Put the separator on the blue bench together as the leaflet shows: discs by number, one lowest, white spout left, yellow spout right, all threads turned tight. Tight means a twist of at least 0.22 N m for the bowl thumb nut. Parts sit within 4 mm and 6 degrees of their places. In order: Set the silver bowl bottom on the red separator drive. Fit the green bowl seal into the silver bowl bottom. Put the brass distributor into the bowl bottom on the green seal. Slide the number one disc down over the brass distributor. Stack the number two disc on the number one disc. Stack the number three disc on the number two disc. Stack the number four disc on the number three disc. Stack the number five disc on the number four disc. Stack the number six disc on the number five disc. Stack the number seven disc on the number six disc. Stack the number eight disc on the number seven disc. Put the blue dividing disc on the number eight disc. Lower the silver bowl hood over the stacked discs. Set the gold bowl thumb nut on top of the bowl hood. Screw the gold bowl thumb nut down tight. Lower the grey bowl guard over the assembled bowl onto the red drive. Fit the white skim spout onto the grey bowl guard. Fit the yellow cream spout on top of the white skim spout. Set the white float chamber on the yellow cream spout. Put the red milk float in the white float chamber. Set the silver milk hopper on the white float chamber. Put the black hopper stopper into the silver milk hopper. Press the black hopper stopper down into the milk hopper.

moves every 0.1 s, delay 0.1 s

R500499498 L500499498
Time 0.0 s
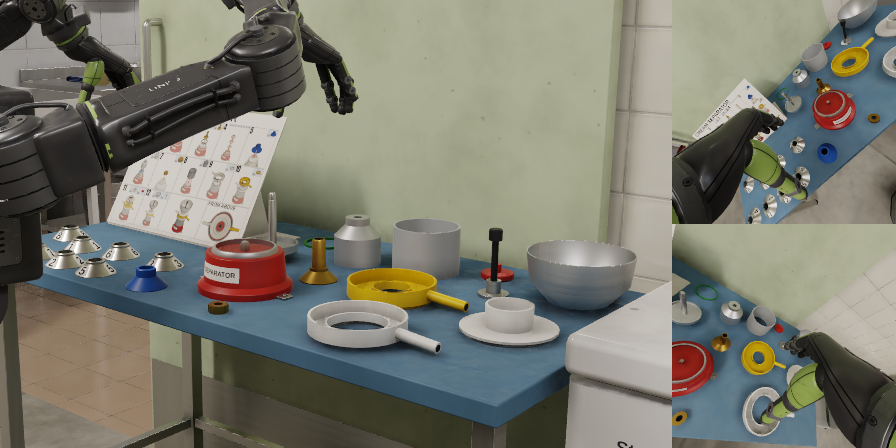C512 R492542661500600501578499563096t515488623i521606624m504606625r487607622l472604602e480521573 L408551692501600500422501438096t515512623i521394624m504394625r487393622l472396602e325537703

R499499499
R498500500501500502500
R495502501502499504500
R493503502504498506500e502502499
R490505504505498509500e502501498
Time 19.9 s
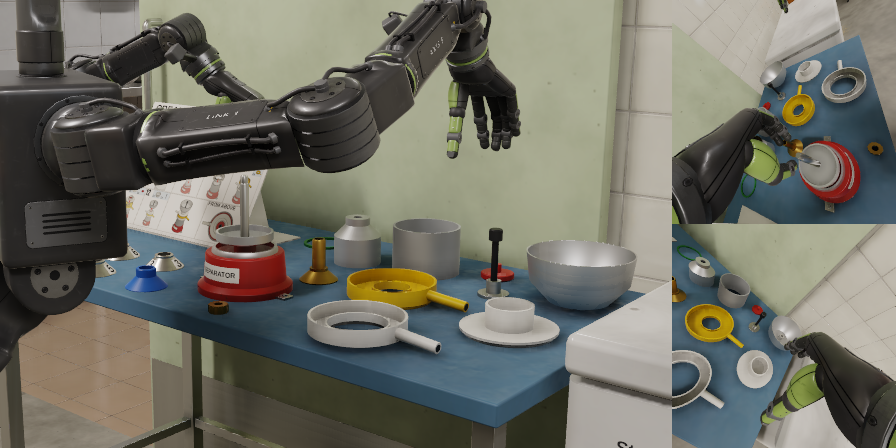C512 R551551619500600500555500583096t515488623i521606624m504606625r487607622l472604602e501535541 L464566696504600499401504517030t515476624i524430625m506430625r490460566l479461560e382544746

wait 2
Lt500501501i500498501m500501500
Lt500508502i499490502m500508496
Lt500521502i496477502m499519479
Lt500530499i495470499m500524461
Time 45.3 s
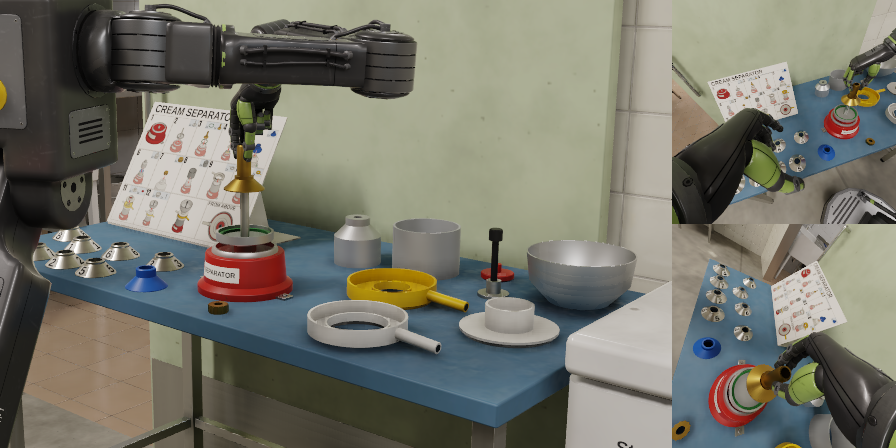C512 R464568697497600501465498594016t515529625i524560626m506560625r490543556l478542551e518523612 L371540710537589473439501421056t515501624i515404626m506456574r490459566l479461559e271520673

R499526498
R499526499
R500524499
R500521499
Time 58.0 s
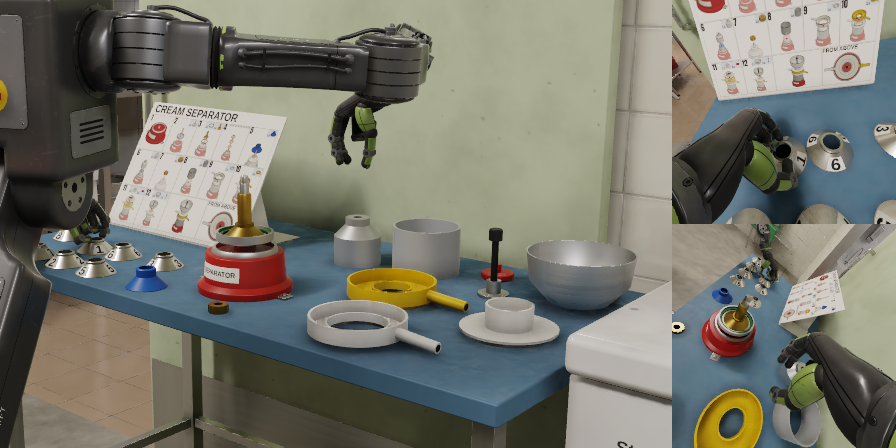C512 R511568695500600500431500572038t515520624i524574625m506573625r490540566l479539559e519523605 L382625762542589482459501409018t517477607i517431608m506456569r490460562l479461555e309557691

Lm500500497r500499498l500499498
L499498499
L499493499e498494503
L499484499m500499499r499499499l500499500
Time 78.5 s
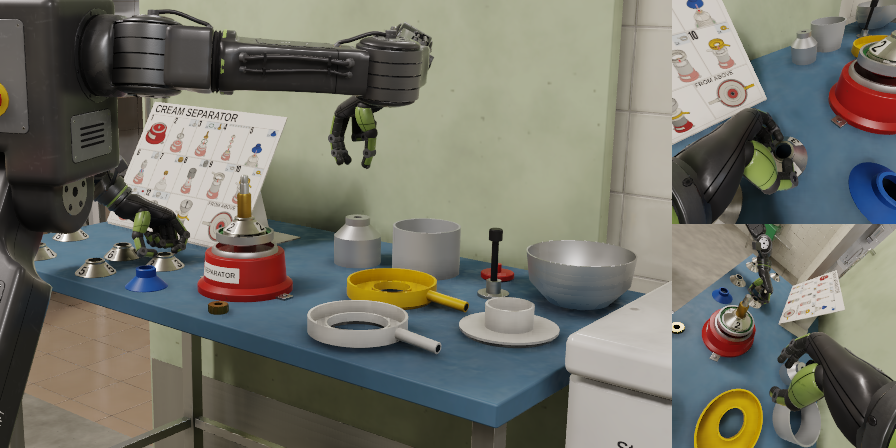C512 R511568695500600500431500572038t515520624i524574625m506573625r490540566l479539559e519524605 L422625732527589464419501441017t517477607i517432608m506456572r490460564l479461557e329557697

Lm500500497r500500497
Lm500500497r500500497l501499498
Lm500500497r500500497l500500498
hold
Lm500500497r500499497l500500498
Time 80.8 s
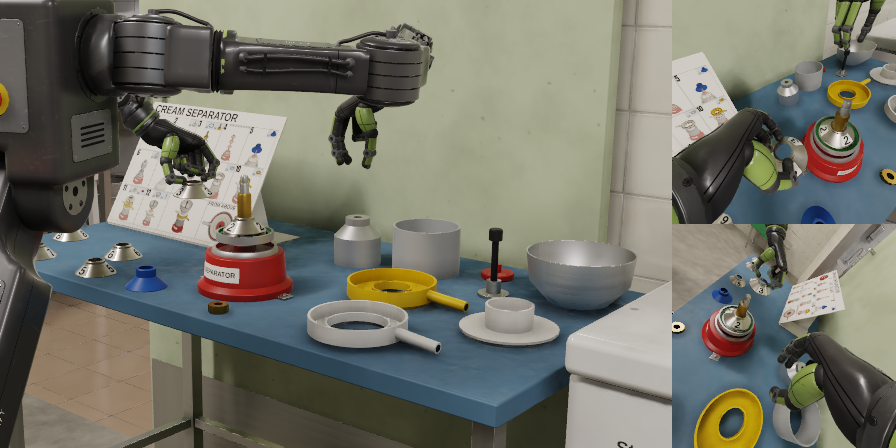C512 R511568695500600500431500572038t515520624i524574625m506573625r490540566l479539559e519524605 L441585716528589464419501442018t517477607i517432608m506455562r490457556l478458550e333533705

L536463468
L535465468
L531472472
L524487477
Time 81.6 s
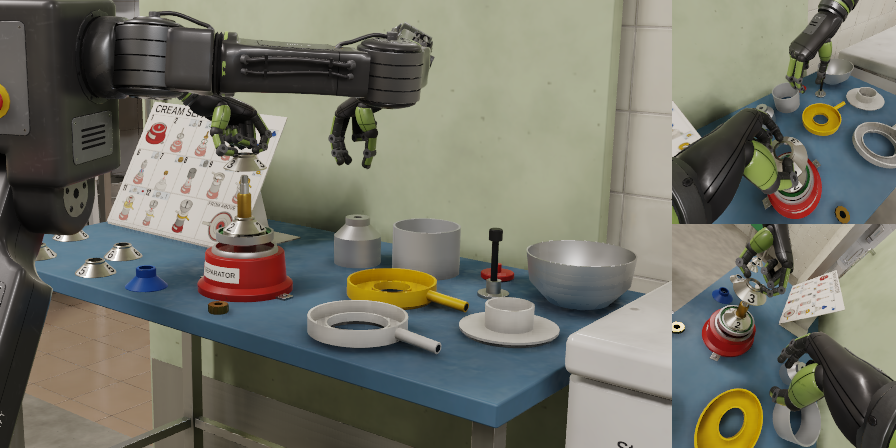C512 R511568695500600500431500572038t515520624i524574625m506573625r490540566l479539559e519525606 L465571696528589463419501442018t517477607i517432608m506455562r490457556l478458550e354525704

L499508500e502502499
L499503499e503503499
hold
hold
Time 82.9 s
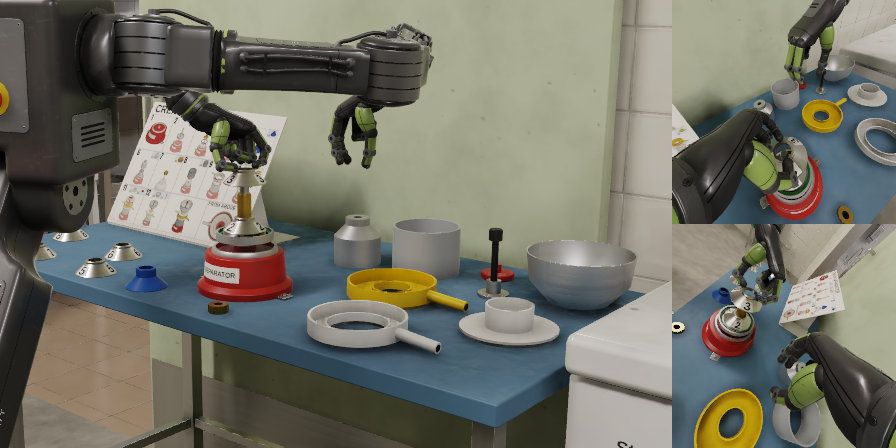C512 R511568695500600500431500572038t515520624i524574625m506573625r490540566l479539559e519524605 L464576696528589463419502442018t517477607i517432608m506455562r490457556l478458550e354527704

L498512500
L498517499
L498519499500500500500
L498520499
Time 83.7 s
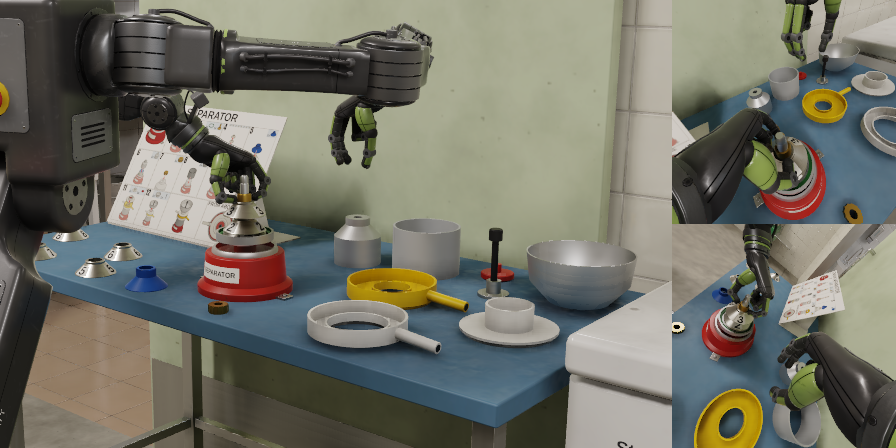C512 R511568695500600500431500572038t515520624i524574625m506573625r490540566l479539559e519524605 L464592696528589463418501442018t517477607i517432608m506455562r490457556l478458550e354536702

L499510499
L499503499
hold
hold
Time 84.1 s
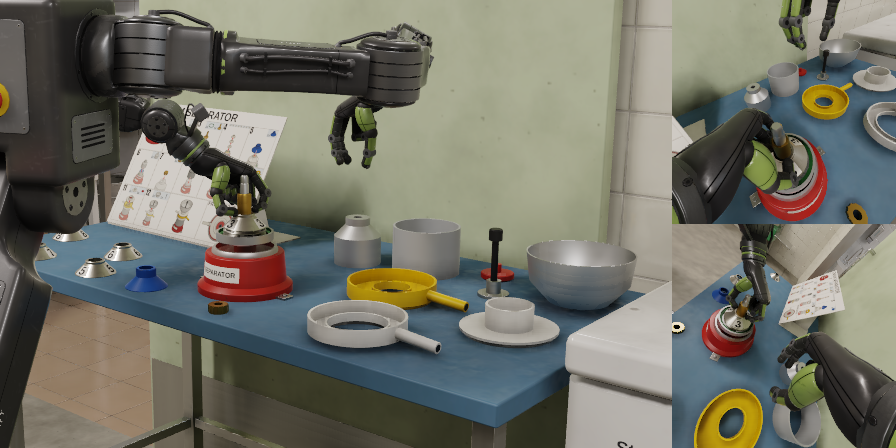C512 R511568695500600500431500572038t515520624i524574625m506573625r490540566l479539559e519524605 L464596696528589463418501442018t517477607i517432608m506455562r490457556l478458550e355538702

Lt499496498i501505498
L498497499t500500499i500501500
L498496499t500502500i500498500
L499495499t500505501i500496500
L499491499t499505500i499493499m500501503r500501502l500501501
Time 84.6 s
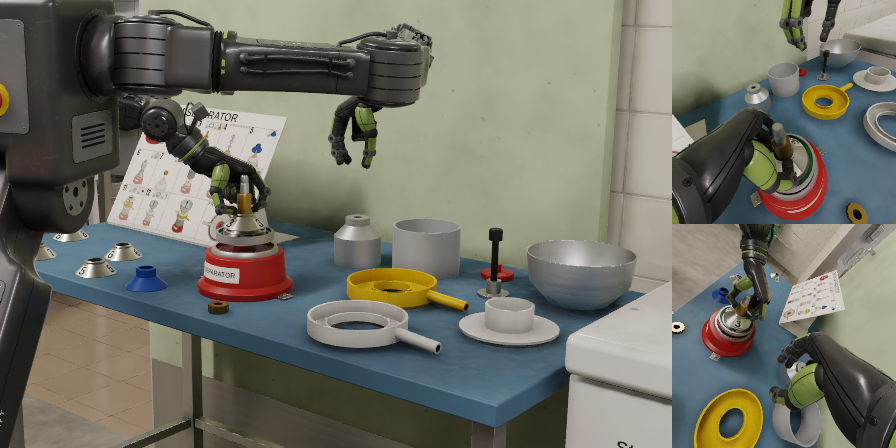C512 R511568695500600500431500572038t515520624i524574625m506573625r490540566l479539559e519524605 L464595696528589463419501442019t517478607i517431608m506455562r490457556l478458550e355538702

L499484499t499502499m500501507r500504504l501502505
L499470499m500501508r500501505l500501504
L498457499t500501500i500498500m500500506r500501503l501502504
L494458501500498500500m500500505r500499504l501501504e495475505
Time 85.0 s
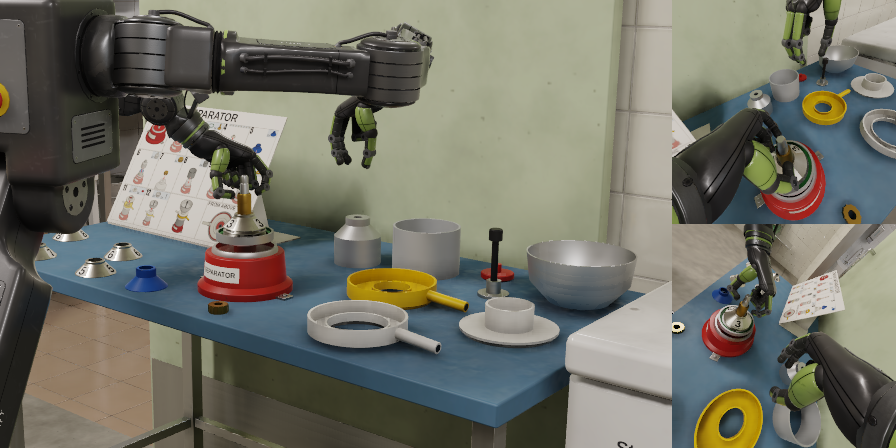C512 R511568695500600500431500572038t515520624i524574625m506573625r490540566l479539559e519524605 L464586696528589463419502442025t516481606i516425607m506457570r490459560l478460555e354534703

L489470504500495500500l501501504
L476489512500492500500r500499503
L461505520500489500500r500500502
L450513525500486500500l500500501
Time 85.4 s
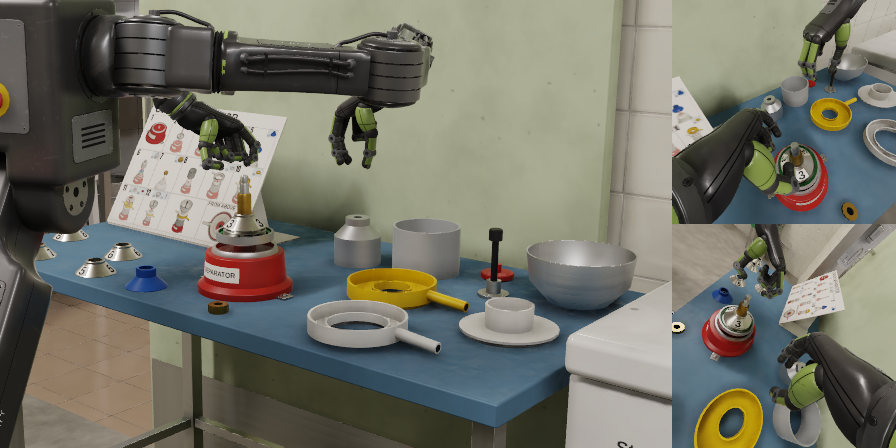C512 R511568694500600500431500572038t515520624i524574625m506573625r490540566l479539559e519524605 L457577700531589466424501435027t517482607i516424607m506457574r490458564l479461559e348527705

L445515527500485500500r500501501e450509500
L443516529500484500500r500501501e451507497
L445516528500485500500
L445516528500485500500
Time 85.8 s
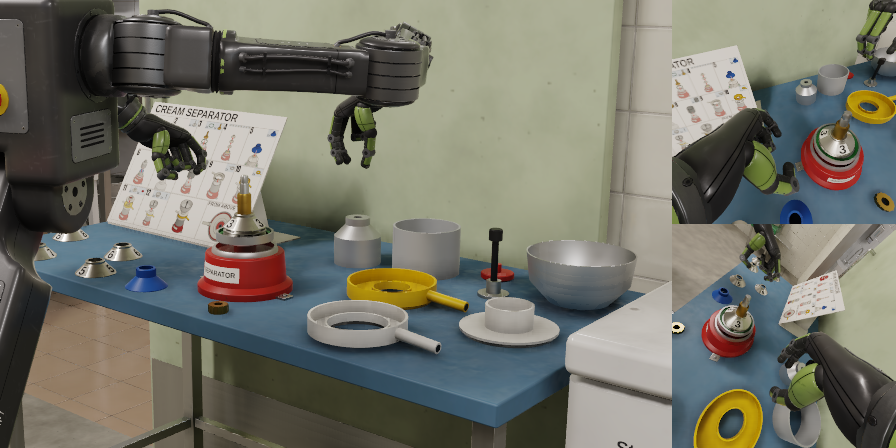C512 R511568695500600500431500572038t515520624i524574625m506573625r490540566l479539559e519524605 L433584713539588474442502419027t517482607i516424607m506457574r490460566l479461560e326531705

L445515528500485500500
L444516528500484501500e459506485
L444516529500484500500e461504483
L445516528500485500500e465504482
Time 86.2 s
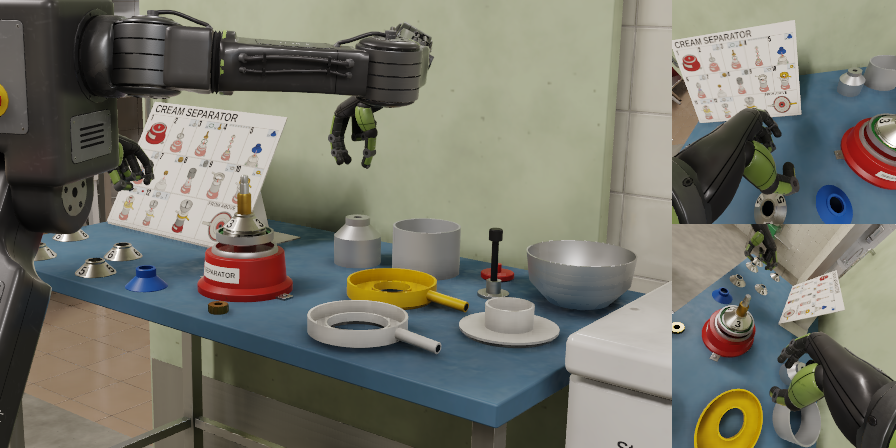C512 R511568695500600500431500572038t515520624i524574625m506573625r490540566l479539559e519524605 L409591726543589483462501407027t517482607i516424607m506457574r490460566l479461560e306535699

L445516528500485500500e469503482
L445515528500484500500e472502482
L444515528500484500500e475503482
L445515528500484500500e478502483
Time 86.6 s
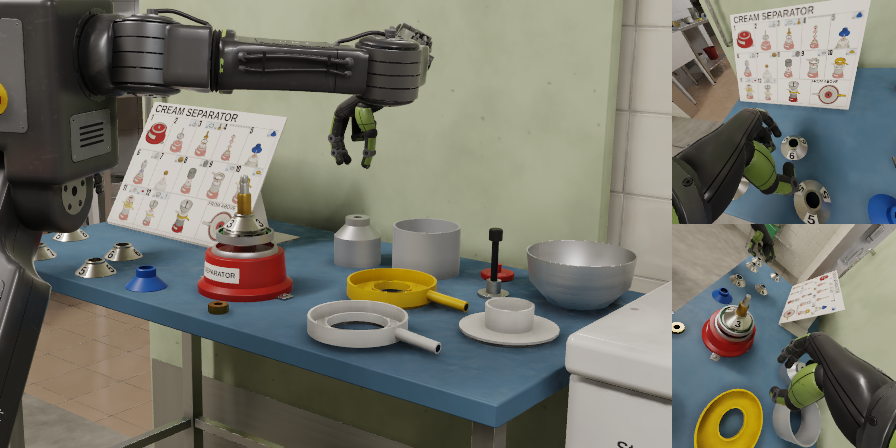C512 R511568695500600500431500572038t515520624i524574625m506573625r490540566l479539559e519524605 L386598739547588494485501401027t517482607i516424607m506457574r490460566l479461560e291536691

L445516529500484500500e482502485
L445516529501484500500e485500487
L445516528501484500500e488503488
L446515528500485500500e492504491
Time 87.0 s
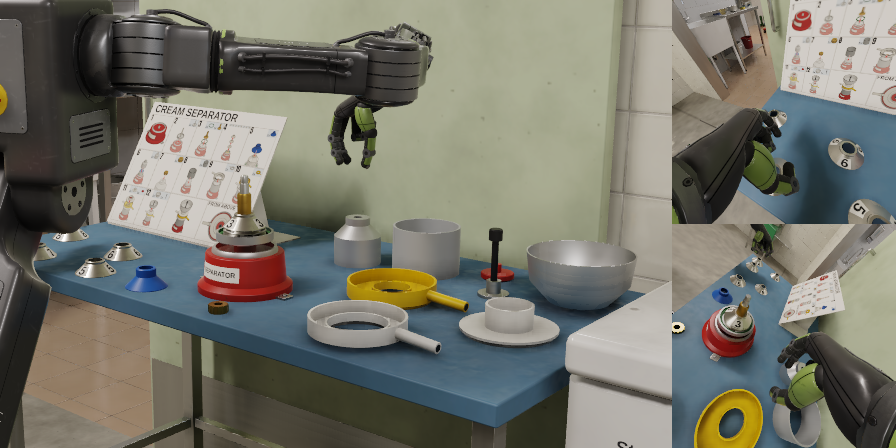C512 R511568695500600500431500572038t515520624i524574625m506573625r490540566l479539559e519524606 L361605752547588505509501400027t517482607i516424607m506457574r490460566l479461560e283537684

L448516527500485500500e495503494
L456516522500486500500
L468516515500489500500
L483516508500493500500
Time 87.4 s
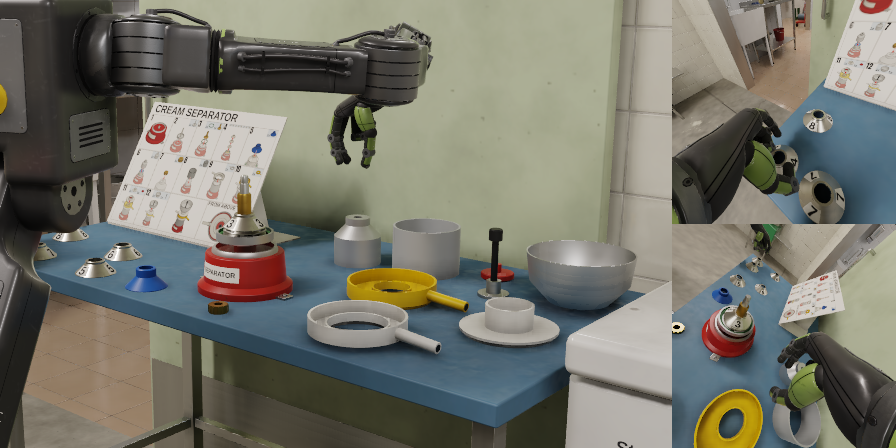C512 R511568695500600500431500572038t515520624i524574625m506573625r490540566l479539559e519524606 L341613763545588514530501404027t517482607i516424607m506457574r490460566l479461560e280538680

L495513502
L500509499501499501500
L500504499
hold
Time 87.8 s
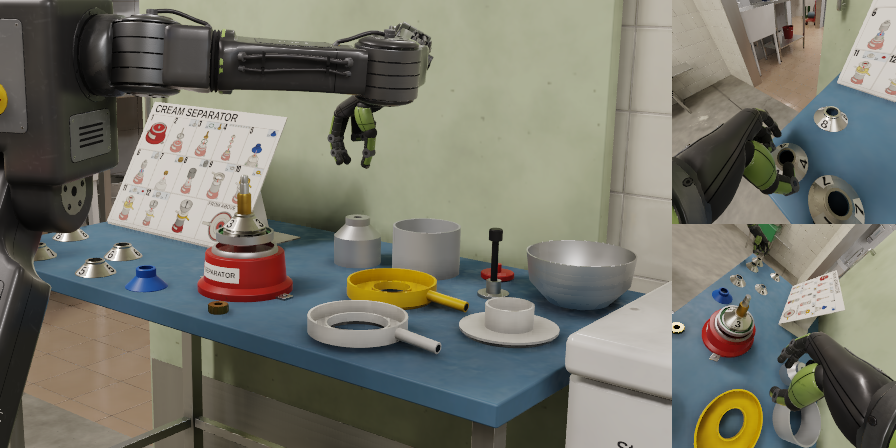C512 R511568695500600500431500572038t515520624i524574625m506573625r490540566l479539559e519524606 L338618764544588517534501406027t517482607i516424607m506456574r490460566l479461560e281541680

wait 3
L501499499
L502499499
hold
hold
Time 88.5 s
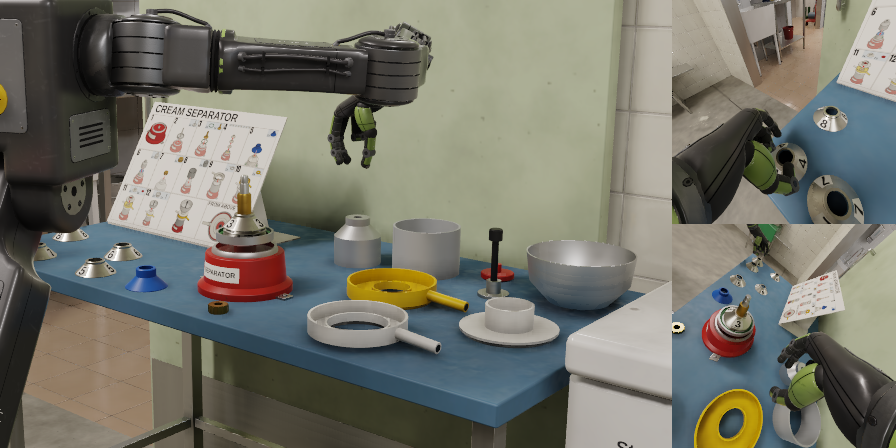C512 R511568695500600500431500572038t515520624i524574625m506573625r490540566l479539559e519524606 L338618765544588517534501406027t517482607i516424607m506456574r490460566l479461560e281542681

hold
L500505499
L500512499499500499500
L500514499
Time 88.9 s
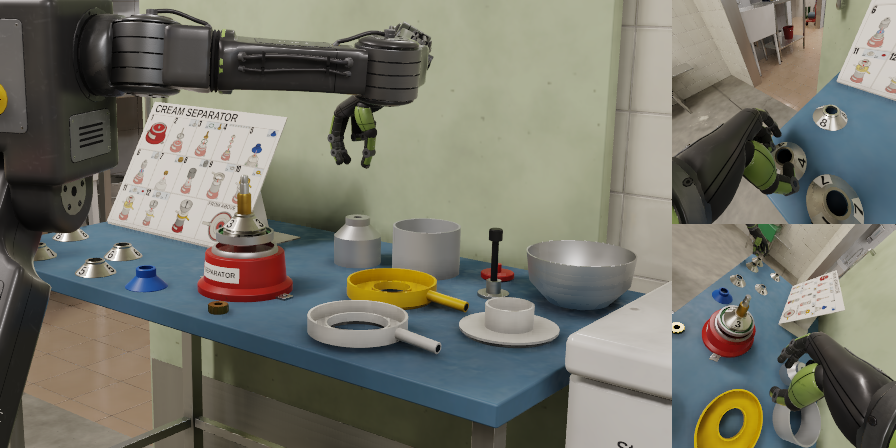C512 R511568695500600500431500572038t515520624i524574625m506573625r490540566l479539559e519524606 L339620764544588517534501406027t517482607i516424607m506456574r490460566l479461560e282543681

L500511500500500500500
L500506499
hold
hold
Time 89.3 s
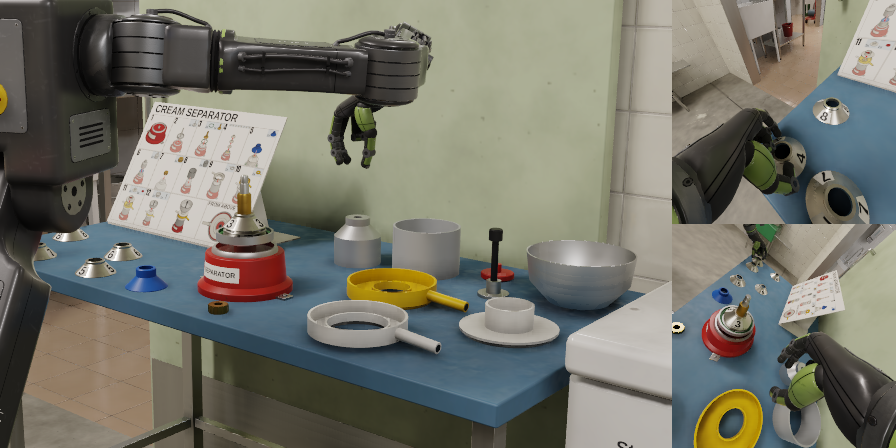C512 R511568695500600500431500572038t515520624i524574625m506573625r490540566l479539559e519524606 L339625764544588516534500406027t517482607i516424607m506457574r490460566l479461560e284545681

Lt500495499i500505500
hold
Li500505500
Lt500498500i500505500
Li500505500
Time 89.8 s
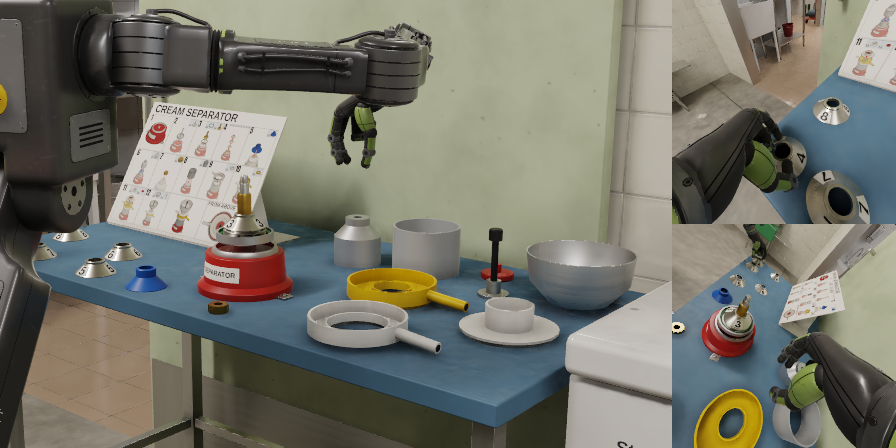C512 R511568695500600500431500572038t515520624i524574625m506573625r490540566l479539559e519524606 L339625764544588516534500406020t517478606i517429607m506456574r490460566l479461560e284545681

Li500505500
Li500501500
Lt500496499i500503498m500500499r500500498l500499498
Lt500493498i501506497m500500497r500500497l501500497
Li501507497r500500497l501499497
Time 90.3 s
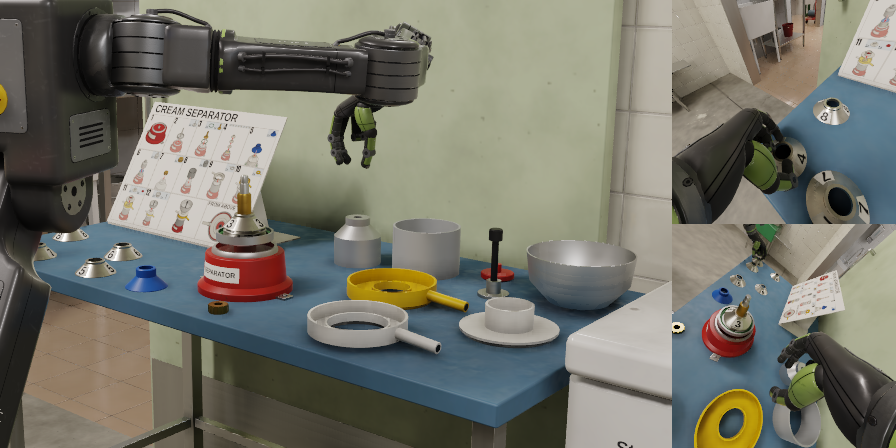C512 R511568695500600500431500572038t515520624i524574625m506573625r490540566l479539559e519524606 L339624764544588516534500406018t517477607i517432608m506456574r490460565l479461559e283545681

Lt501492497i502509496m500500497r500500497l501499497
Lm500500497r500500497
Lm500500497r500500497l500500498
Li501510496m500500497r500500497l500500498
hold
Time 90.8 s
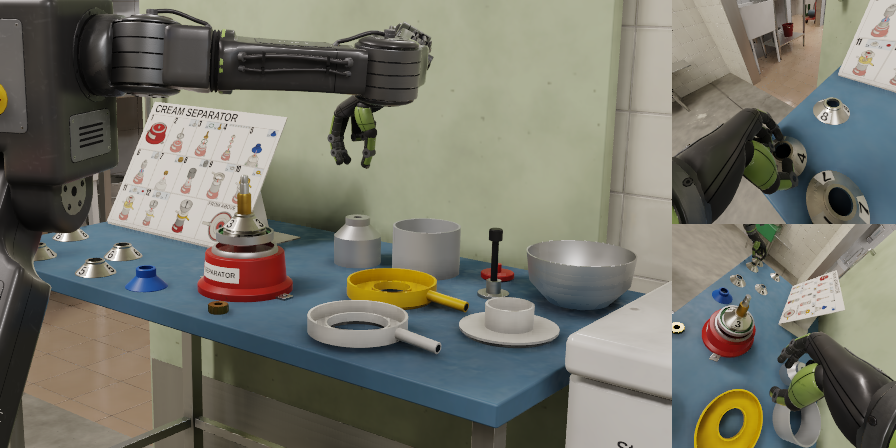C512 R511568695500600500431500572038t515520624i524574625m506573625r490540566l479539559e519524606 L339624764544588516534500406017t517476607i518431608m507456568r490460560l479460555e283545681

L500498499m500500497r500499497l500499498
L500492499
L500482500
L502469498500502500500t500492497m500499498r499499499l500499499
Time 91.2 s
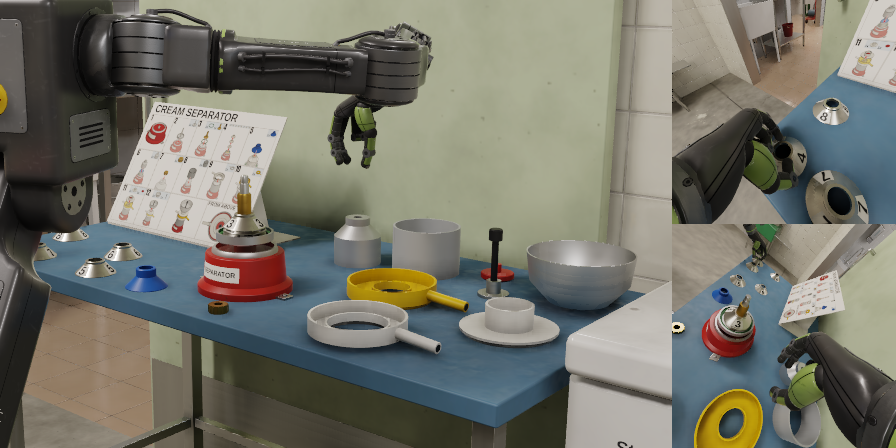C512 R511568695500600500431500572038t515520624i524574625m506573625r490540566l479539559e519524606 L339623764544588516534500406017t517477607i517431608m507456565r490459557l479459552e283545681

L509460494500504500500e491477500
L525463485500505500500
L542472476500506500500r500498499
L551478472500506500500
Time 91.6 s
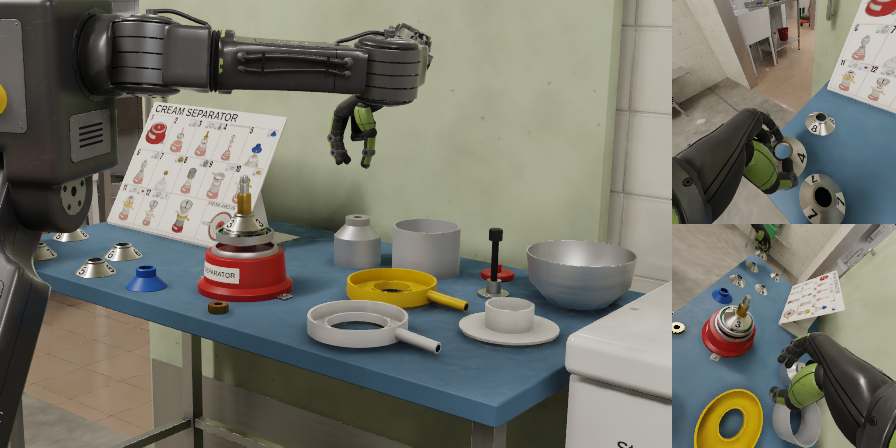C512 R511568695500600500431500572038t515520624i524574625m506573625r490540566l479539559e519524606 L344609762545588514530501404018t517477607i517431608m507455563r490458556l478458551e280537681

L553478472500506500500
L552479472500505500500e516502514
L551479471500506500500e520500517
L551479471500506500500e523501518
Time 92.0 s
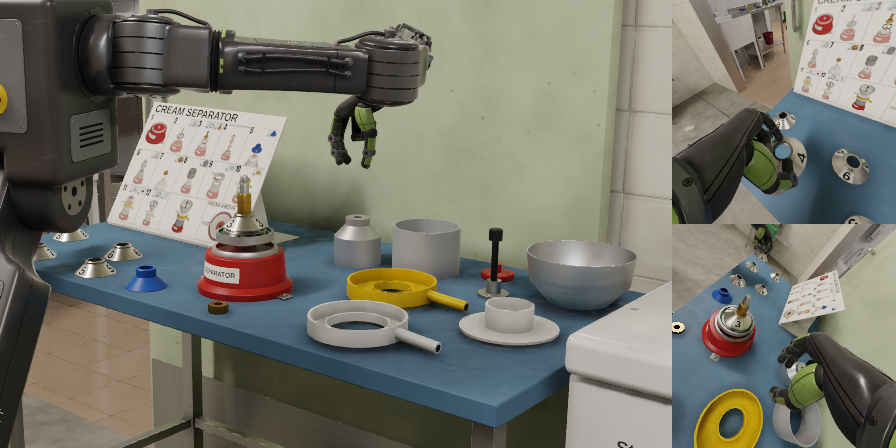C512 R511568695500600500431500572038t515520624i524574625m506573625r490540566l479539559e519524606 L367600749546588511521501402018t517477607i517431608m507455563r490457556l478458551e284538685

L552479471500506500500e527503519
L551479472500506500500e532502520
L551480471499506500500e535502520
L551479471499506499500e539501519
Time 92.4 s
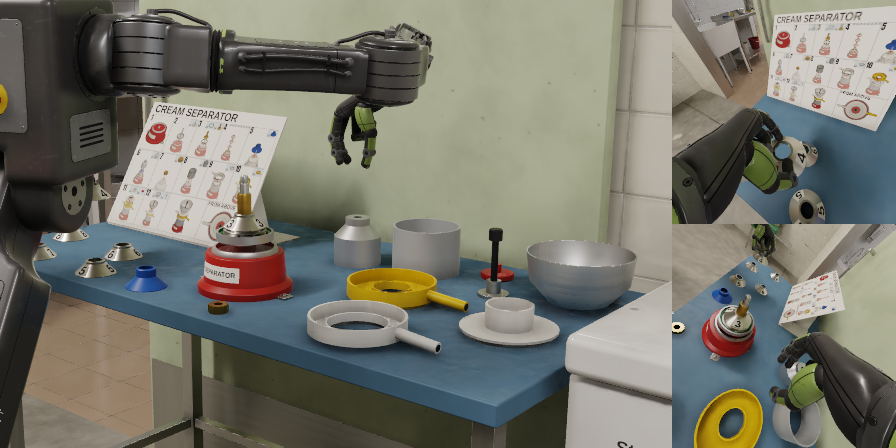C512 R511568695500600500431500572038t515520624i524574625m506573625r490540566l479539559e519524606 L390591737546589507513501401018t517477607i517431608m507455563r490457556l478458551e296539693

L550479471500506499500e542501517
L551478471500506500500e546497517
L551479472500505500500e550496515
L550479472500505500500e551496511
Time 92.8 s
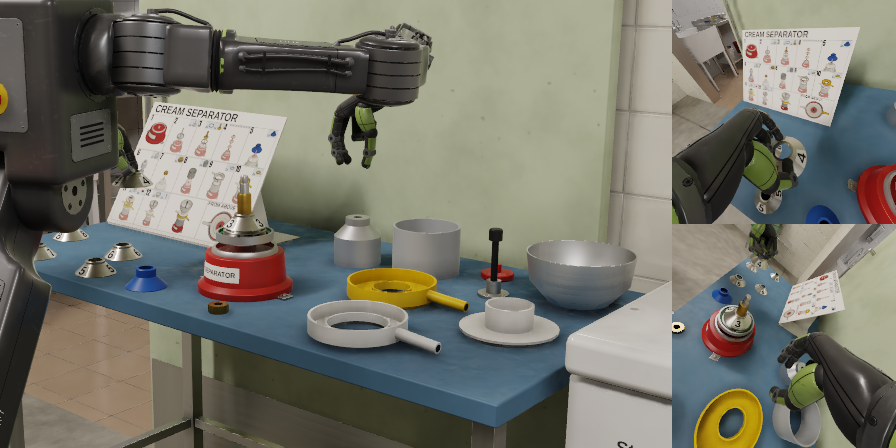C512 R511568695500600500431500572038t515520624i524574625m506573625r490540566l479539559e519524605 L413582724547588502504500400018t517477607i517431608m507455563r490457556l478458551e314539701

L550479471500506499500e552494507
L550479472500506499500e552491504
L550479472500506500500
L550478471500506500500
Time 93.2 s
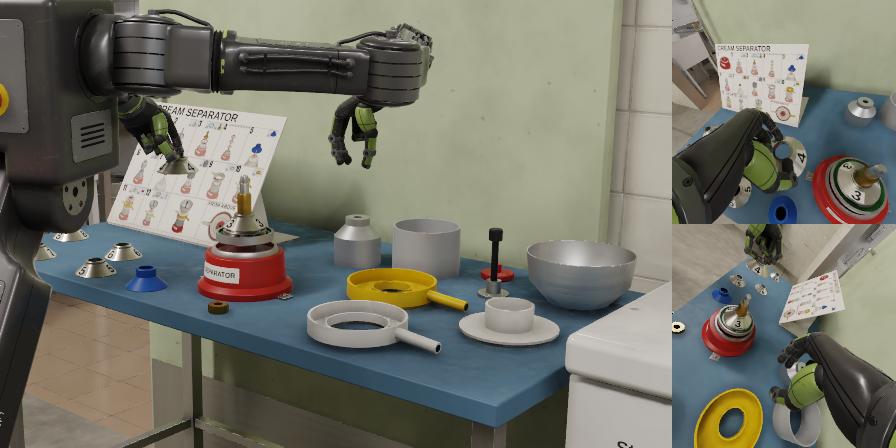C512 R511568695500600500431500572038t515520624i524574625m506573625r490540566l479539559e519524605 L436573712547588498496500400018t517477607i517431608m507455563r490457556l478458551e337536705

L550479471500506499500
L546484474500505499500e549489489
L539493478500505500500e540487489
L523511486501504499500e523498492
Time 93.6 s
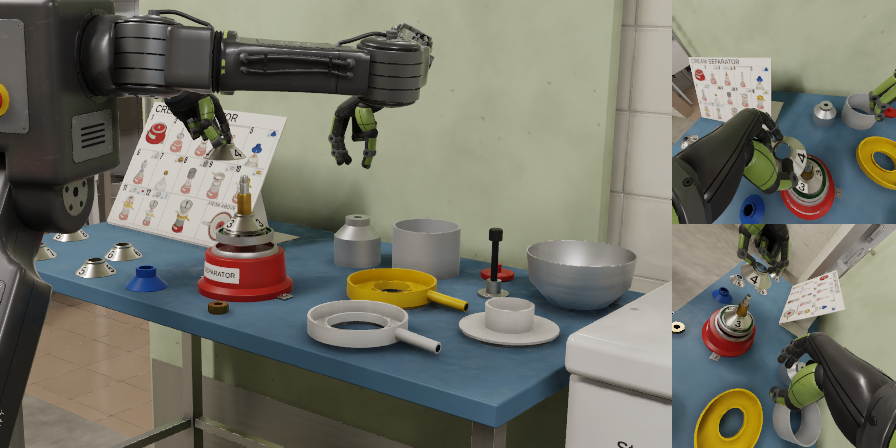C512 R511568695500600500431500572038t515520624i524574625m506573625r490540566l479539559e519524605 L458565700547588494487500401018t517477607i517431608m507455563r490457556l478458551e359532702

L507527495500503499500e505512496
L499526500
L497517500
L498509499
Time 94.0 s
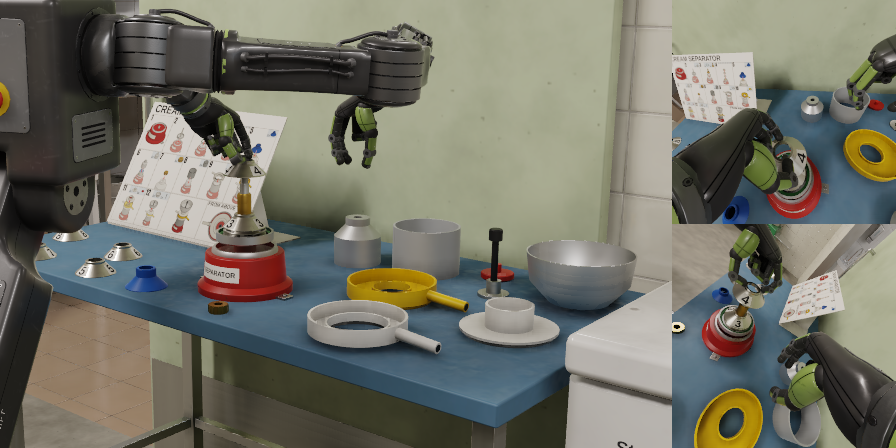C512 R511568695500600500431500572038t515520624i524574625m506573625r490540566l479539559e519524606 L465573697546588492483501402018t517477607i517431608m507455563r490457556l478458551e364534699

L499503499
hold
hold
hold
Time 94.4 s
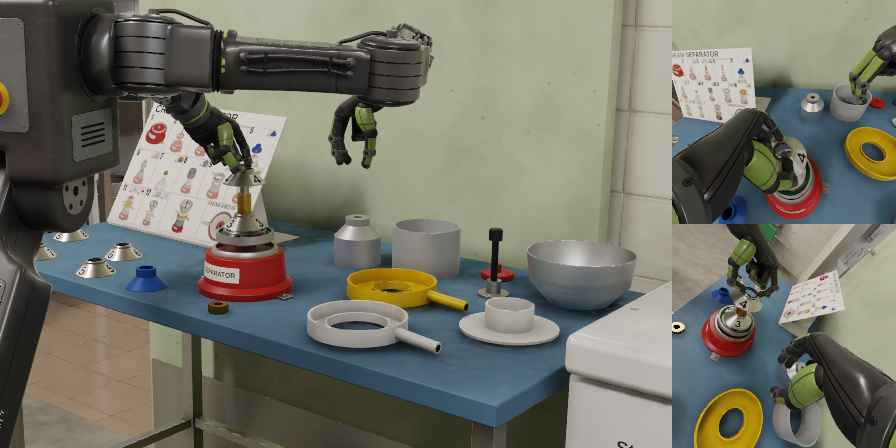C512 R511568695500600500431500572038t515520624i524574625m506573625r490540566l479539559e519524605 L465576697547588492483501402018t517477607i517431608m507455563r490457556l478458551e364536699

Lt499492497
hold
L498499499
L497499499
hold
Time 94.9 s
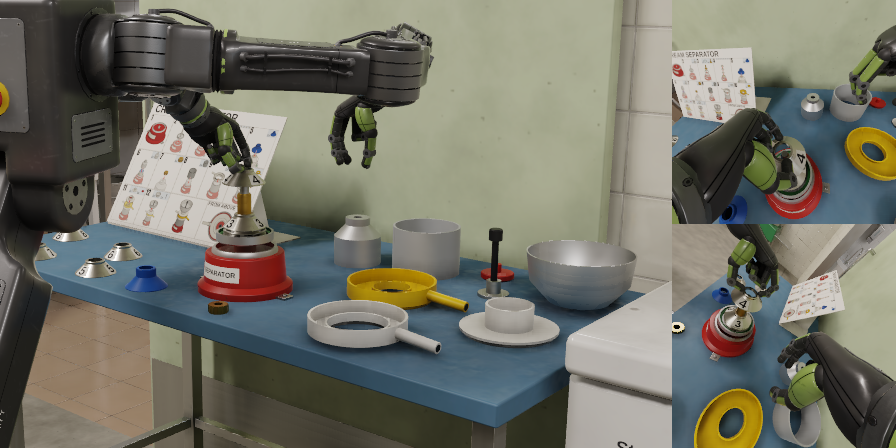C512 R511568695500600500431500572038t515520624i524574625m506573625r490540566l479539559e519524605 L465576697547588492483501402018t516476607i517431608m507455563r490457556l478458551e364536699

hold
hold
L499504500
L500511499499500500500
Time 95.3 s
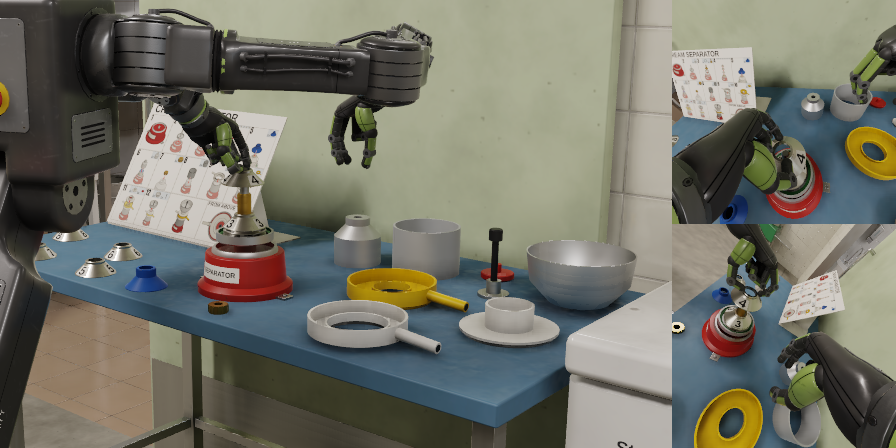C512 R511568695500600500431500572038t515520624i524574625m506573625r490540566l479539559e519524605 L464577697547588492483501402018t516476607i517431608m507455563r490457556l478458551e364536699

L500517498
L500519499499500499500
L499517500e500508498
L498515500
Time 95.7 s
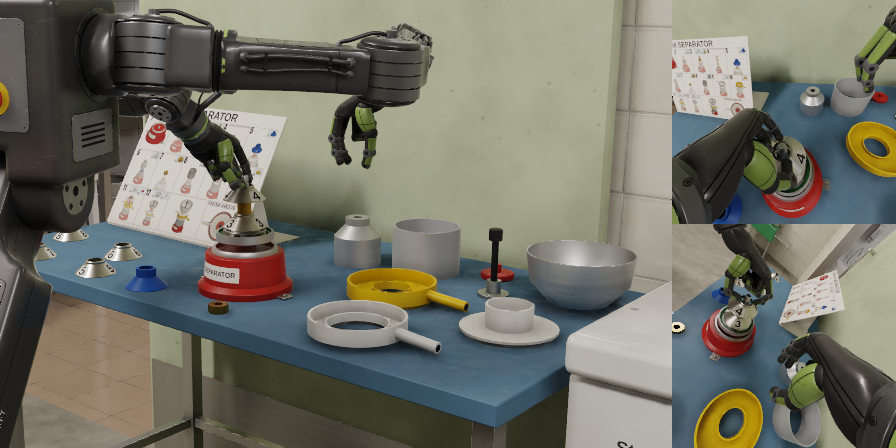C512 R511568695500600500431500572038t515520624i524574625m506573625r490540566l479539559e519524606 L465585697547588491483499402018t516476607i517431608m507455563r490457556l478458551e364540698

L499517499
L499520499
L499516499
L498509499
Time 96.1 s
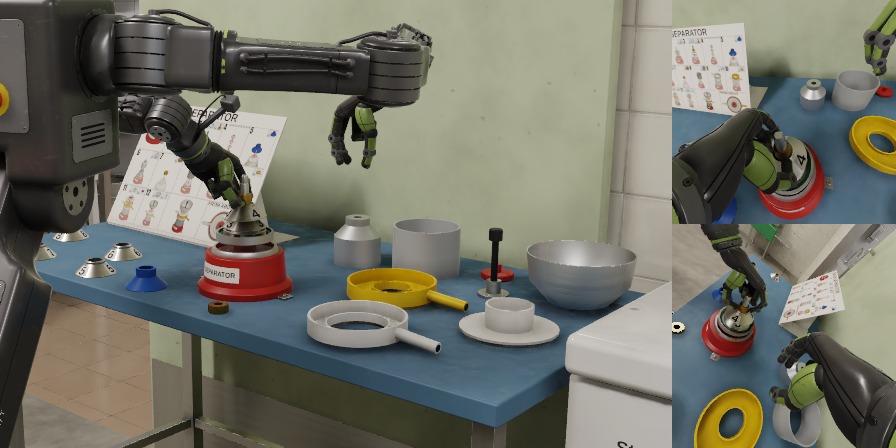C512 R511568695500600500431500572038t515520624i524574625m506573625r490540566l479539559e519524606 L465593697547588491482499402017t516476607i517432608m507455563r490457556l478458551e363544697

hold
L499500500
hold
hold
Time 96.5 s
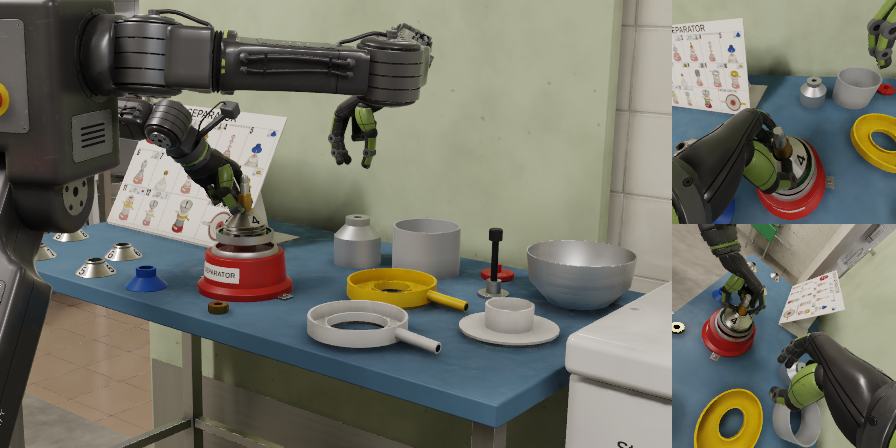C512 R511568695500600500431500572038t515520624i524574625m506573625r490540566l479539559e519524606 L465594697547588491482499402017t516476607i517432608m507455563r490457556l478458551e363546697

L499498499t500494498i501507498
L499497499t500498499i500502499
L499496499t500501500i500499500
L498495499t500504500i500497500
